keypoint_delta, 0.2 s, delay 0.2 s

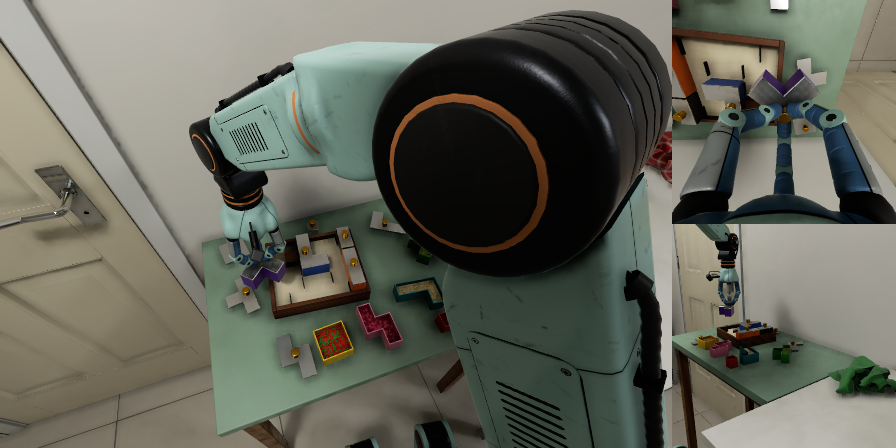R -146 496 348, -3 100 -1, -98 -3 19, 8, tips 0 -11 145, 10 6 146, -12 7 146. Base. Camera 638, 0 76 65, 100 0 0

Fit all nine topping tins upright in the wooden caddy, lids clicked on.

R507501572520500522480498474t500528481i466480469m535479469
